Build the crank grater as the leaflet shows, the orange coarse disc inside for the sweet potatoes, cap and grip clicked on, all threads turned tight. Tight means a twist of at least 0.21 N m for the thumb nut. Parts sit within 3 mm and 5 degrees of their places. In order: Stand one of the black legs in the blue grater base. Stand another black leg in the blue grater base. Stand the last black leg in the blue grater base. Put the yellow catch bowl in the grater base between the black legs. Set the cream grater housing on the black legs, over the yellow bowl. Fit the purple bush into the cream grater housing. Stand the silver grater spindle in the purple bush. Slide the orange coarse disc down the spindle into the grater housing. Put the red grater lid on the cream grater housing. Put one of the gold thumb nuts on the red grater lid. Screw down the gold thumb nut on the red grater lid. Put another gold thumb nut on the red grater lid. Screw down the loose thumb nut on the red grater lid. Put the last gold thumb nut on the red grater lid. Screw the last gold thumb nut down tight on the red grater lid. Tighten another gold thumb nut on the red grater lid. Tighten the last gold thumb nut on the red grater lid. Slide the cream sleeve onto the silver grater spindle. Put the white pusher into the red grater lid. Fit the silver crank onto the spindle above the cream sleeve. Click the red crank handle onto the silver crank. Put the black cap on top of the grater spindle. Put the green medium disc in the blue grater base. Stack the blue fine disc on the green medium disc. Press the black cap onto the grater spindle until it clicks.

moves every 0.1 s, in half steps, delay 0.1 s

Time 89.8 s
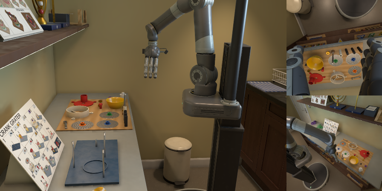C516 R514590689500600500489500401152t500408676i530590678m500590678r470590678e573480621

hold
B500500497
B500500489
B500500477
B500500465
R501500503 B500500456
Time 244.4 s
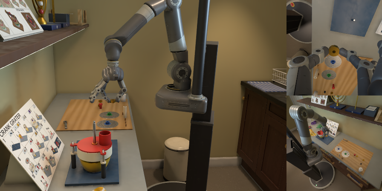C516 R460606585499600500404500473024t500474676i530612667m500522678r470612667e530481627

R498480378499478502500i500504497r500504497
R500484377500476500500i500503498r500504497
R501490375498476499500t500503499i500501500m500494498r500501499
R503496375498478499500t500504499i500498502m500493498r500497502
R505502376497478501500i500495503r500495504
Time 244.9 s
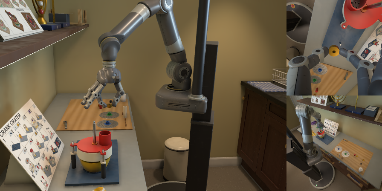C516 R460602550499600501412500452024t500474676i530616664m500522678r470615665e517487616

R502510377497476501500i500497502m500493498r500494504
R502520379497474501500i500496502m500494498r500494504
R501530381497476501500i500495503
R499542385497476501500i500496502m500495498r500499501
R499554391497476501500i500499501
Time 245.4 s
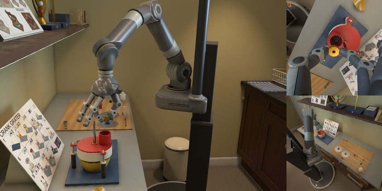C516 R460609516499600500426499433024t500474676i530608669m500521678r470608669e503500596

R499562410497480501500i500501500r500501499
R499564432497484501500m500493498
R497556461497490501500t500505499i500497502m500492498r500498501
R497544484497496501500i500496502r500495503
R497522497i500496502r500494503
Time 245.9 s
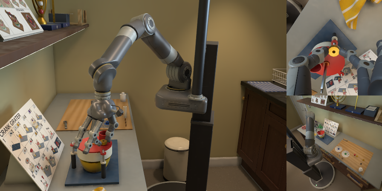C516 R460625500499600500435499424024t500474676i530607670m500521678r470607670e496515583

Rt500504499i500496502m500494498r500496502
Rt500503499i500499500m500495498r500501500
Ri500503498m500496499r500505497
R499500502t500502499i500507496r500507496
Ri500508495m500497499r500508495
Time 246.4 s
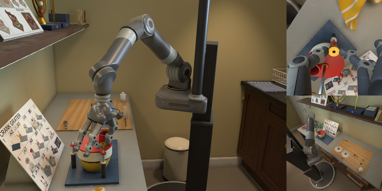C516 R460626500499600499435498424024t500474676i530607669m500522678r470607670e496515583

R502502501i500508495r500508495
R502504501i500506496r500506496
R501508503t500503499m500494498r500503498
R499512502t500504499i500499501m500493498r500499501
R500514500i500496503r500496502
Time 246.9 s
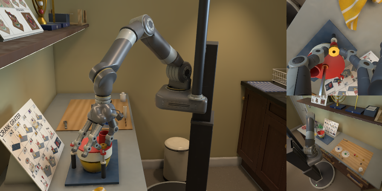C516 R460628500499600499435498424024t500474676i530615665m500522678r470615665e496515582

R500512500i500494504m500493498r500496503
R502508501m500494498r500496503
R502504501i500496502r500496503
R500502500r500498501
Ri500499500m500495498
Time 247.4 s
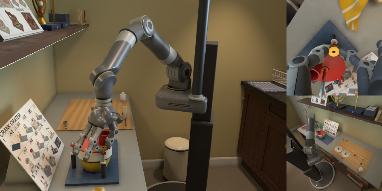C516 R460630500499600499435498424024t500474676i530608669m500521678r470609669e495516582

Ri500501499
Rt500503499i500502499
Rt500504499i500501500m500493498r500499500
Rt500505498i500497502m500491497r500496502
R500502500i500493504r500494504
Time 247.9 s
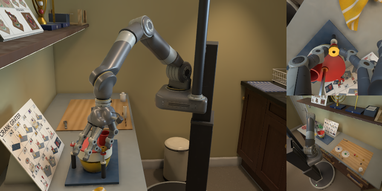C516 R460630500499600499435498424024t500474676i530609669m500521678r470608669e495516582

R500504500501500498500i500493504r500494504
R502506501t500506499i500494504m500491497r500494503
Ri500494503m500489497r500495503
R502502501502500501500t500507498i500494503m500489496r500495502
R502504501503518499500i500495502m500490497r500495502
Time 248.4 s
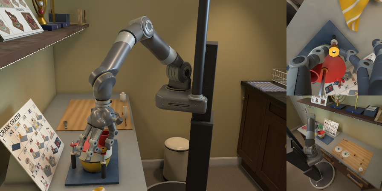C516 R460631500500600499435499424023t500475676i530599674m500521678r470600674e495517581

R502504501501552498500t500505499i500498501m500492498r500497501
R502502501500576500500t500504499i500502499m500493498r500502499
R502502501500582500500t500503499i500505498r500505498
R502502501500582500500i500507497m500494498r500507497
R502502501500582500500t500502499i500508496r500508496
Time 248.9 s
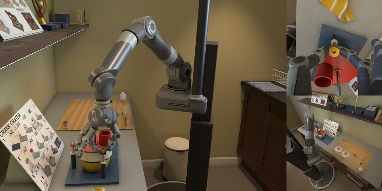C516 R460631500500600500402500480024t500475676i530601673m500522678r470601673e499516578

R502502501500582500500t500503499i500507496r500507496
R502502501500582500500t500504499i500504497m500493498
R500502500504562501500t500502500i500499500m500496499r500500499
R501504498508528501500t500499500i500497502m500499500r500497502
R501504498513506500500t500498500m500502500
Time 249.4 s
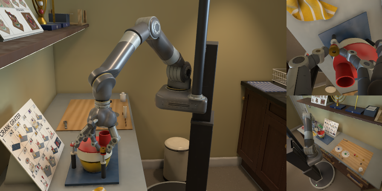C516 R460631500500600503408499539025t500475676i530606671m500523678r470606670e504517574

R501504498515498501500t500497500m500503500
R501502498511474500500t500496500m500504500
R500500500507434494500
R497498501502406490500
R499500502500398489500i500510494m500501500r500510494
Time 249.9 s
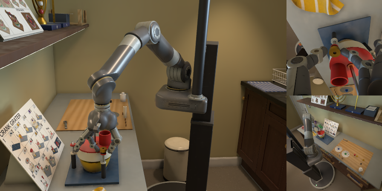C516 R460632499499599511400500496033t500470676i530604672m500527678r470604672e502521571

R502500501502398490500i500515490m500501500r500515490
R500500500502400490500i500512491r500513491
R498500499500400487500i500507494r500508493
R500500500500400487500i500505496r500507494
R499498502502400490500i500510491
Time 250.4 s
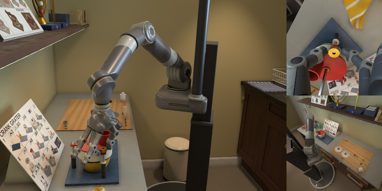C516 R460632499500599511448509415034t500470676i530617664m500528678r470619662e496522575

R502500501502400490500i500509492
R500500500502402490500i500505496r500503497e471514515
R499500502502404490500i500505496
R499500502500404487500i500502498r500502498
R500500500500404487500
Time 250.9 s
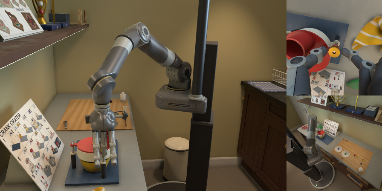C516 R461632500499599511541510409035t500470676i530624657m500528678r470622660e490525578

R500500500502404490500i500501499r500504496
R500500500502404490500
R500498500502404490500i500503497
R500500500500404489500t500502500i500502498m500498500r500503497e481512510
R502500501500404489500t500508498i500500499m500488497r500502498e476516513
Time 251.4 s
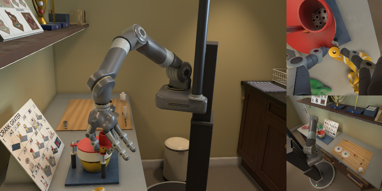C516 R461632499499599511598503479034t500470676i530623659m500528678r470622660e486527581

R499500502502412490500t500504500i500502498m500496500r500503497e473522516
R500500500500448494500t500511497i500502498m500485495r500502498
R500500500500494500500t500518494i500499501m500474489r500498501
R502500501500548506500t500520492i500495504m500469486r500494505e530478483
R502500501500590511500t500518493i500492506m500472488r500493505e557460467
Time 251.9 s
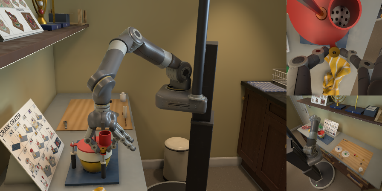C516 R461632499499599511600500505023t500475675i530618663m500522677r470616665e485528581

R500498500500604513500t500516494i500492506m500475490r500495504e565462462
R500498500498602512500t500515495i500492505m500478492r500496503
R500498500498600512500i500493504m500479492r500494504
R499498502500600511500t500514495i500495503m500480493r500497502
R499498502500600511500i500493504m500481494
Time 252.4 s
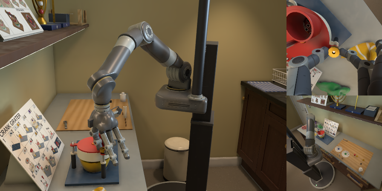C516 R461632499500599511559509419024t500474676i530606671m500522677r470608671e496523575

R499498502500600513500t500513495i500493504m500482494r500498501
R499498502500602513500m500483494
R501498503500602511500i500496502r500498501
R501498503500600511500m500483495r500497502
R502498501500600511500e528496481
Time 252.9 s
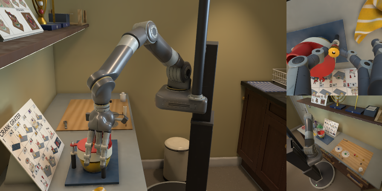C516 R460632499500599510465509407024t500474676i530599675m500522677r470605672e501521572

R502498501500600511500i500498501
R502498501500600511500t500513496r500500499
R502498501500602511500t500512496m500484495r500501499
R502498501500604511500t500511496i500499500m500485495r500499500
R502498501500604511500m500486495r500496502
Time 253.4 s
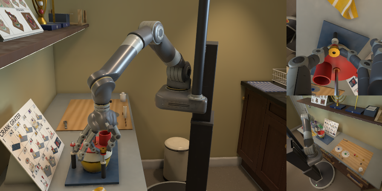C516 R460632500499599511402502479024t500475676i530597676m500522677r470603673e508520567

R500498500500606513500t500509497i500499500m500487496
R500498500500582511500i500498500r500496502
R500498500501536504500r500496501
R500500500500508500500t500508498r500497501
Rt500507498m500488496r500497501
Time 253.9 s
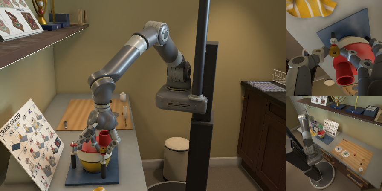C516 R460632499499599511407495536024t500475675i530594676m500523678r470596675e512520565

Rm500489496
Rt500503499m500494498r500499500
Rt500500499m500499500r500501500
R500500500501474498500t500498500m500501500
R500500500500432494500t500497500m500502500
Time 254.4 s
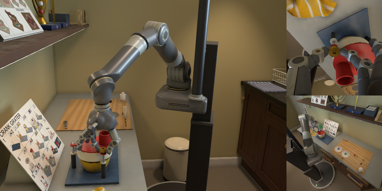C516 R461632499499599511404496528027t500474675i530594676m500524678r470597676e512520565

R499500502500404489500t500497500m500503500
R499500502500394487500i500504498m500503500r500503498
R500500500502394488500t500498500i500514493r500515491
R500500500502394488500i500522487r500517490
R499500502500396487500i500520488m500501500r500516490
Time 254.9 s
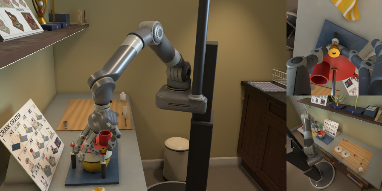C516 R460632499499599511424507435033t500471675i530607669m500527678r470609669e505521569

R501498503500398487500i500512492r500513491
R502500501500400489500i500508494r500510492
R500500500502400490500i500506495r500507494
R500500500502400490500i500505496
R500500500500400487500
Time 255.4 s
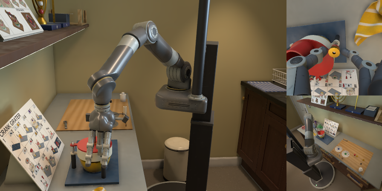C516 R461632499499599511503511401034t500471675i530622659m500528678r470623658e500521572

R499500502502400488500r500501499
R500498500502400490500
R501500498500400489500
R500500500500400487500
R499500502502402488500t500503501m500495500
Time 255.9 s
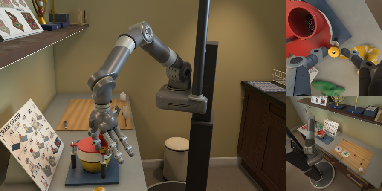C516 R460632499499599511590505456034t500470675i530624657m500528678r470624657e493523576

R502500501502400490500t500504501
R502500501500404489500t500504500e475512516
R500500500500438494500t500506498i500498501m500491497r500498502
R497500501501484498500t500502500i500500499m500499500r500501500
R502500501501536504500t500502500i500501499e522488487
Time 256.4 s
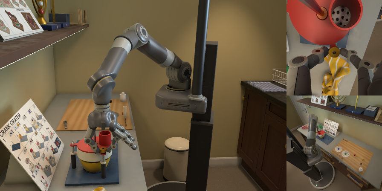C516 R460632500499599511598499520026t500474676i530623658m500524678r470624657e489526579

R500500500499580508500m500496499r500499500e541480476
R501498498498600510500t500505498i500498502m500491497r500497503
R501500504500604511500t500506498i500493506m500490497r500493506
R501500504500602513500t500504498i500493506m500494498r500493506
R501498503500600513500t500503499i500492506m500495499r500494505
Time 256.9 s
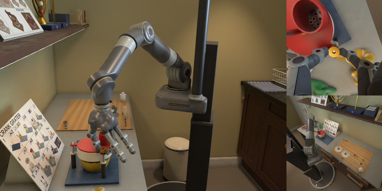C516 R460632499499599511577508437024t500475676i530619661m500522678r470617664e497522574

R501498503498600510500i500492506
R501500503498602510500t500504499i500492506
R501500503500602511500i500492505m500494498r500499501
R502500501500600511500i500492505
R502500501500600513500i500493504
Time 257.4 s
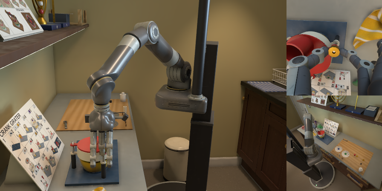C516 R460632499500599511489511401024t500474676i530607670m500522678r470612667e503521571

R502500501500600513500m500495499
R502500501498602510500i500498501
R502500501498604510500
R502500501500604513500
R502500501500604513500t500503499
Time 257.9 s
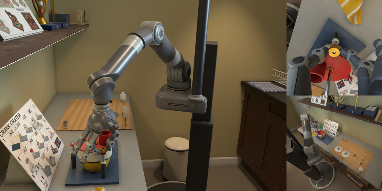C516 R460632500499599511410504456025t500475676i530603672m500523678r470612667e509520567

R500500500498606512500i500502499m500495498r500501499
R500498500498606512500t500502499i500504498m500496498r500502498
R500498500500588511500t500501500i500506497r500503498
R501500498501546504500t500502499i500505497m500495498r500500499
Rt500504499i500501499m500491497r500497502
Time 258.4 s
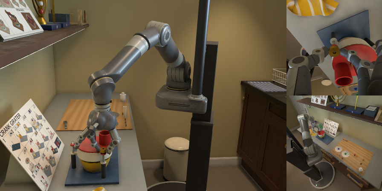C516 R461632499499599511407495536025t500475676i530609669m500523678r470614666e515521563

R500500500500500500500t500507498i500496502m500488496r500495504
Rt500508498i500492504m500487496r500492505
Rt500504499i500496502m500492498r500495503
Rt500500499i500503499m500499500r500502498
R500500500501482498500t500498500i500506497m500501500r500506496
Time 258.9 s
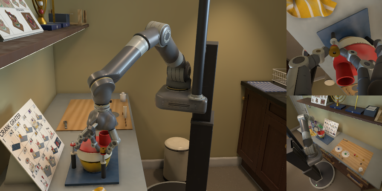C516 R461632499499599511407495536025t500475675i530605671m500523678r470607670e515521563

R500500500500440494500t500497500i500504498m500503500
R499500502500408489500t500496500m500503499e483496511
R499500502500396487500t500497500m500503500
R502500501500394489500t500498500i500505497r500504497
R499500502500396489500i500508494r500507495
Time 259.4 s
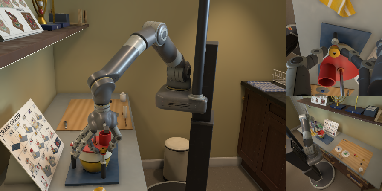C516 R461632499499599511410504456032t500471675i530610668m500527678r470613667e510520566

R499498502502396488500t500499500i500511492r500509493
R500498500502394488500i500510492m500501500r500508494
R500500500500394487500i500507494r500506495
R499500502500398489500i500503497
R499500502502400490500i500505496r500502498
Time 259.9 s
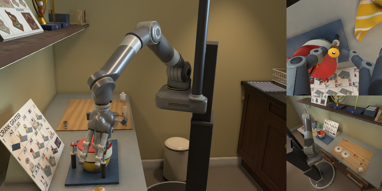C516 R460632499499599511491511401034t500470676i530620661m500528678r470624658e503520571

R500500500502400490500i500503497
R500500500500400487500i500504496
R499500502500400487500i500502498
R500500500502400490500
R500500500502400490500
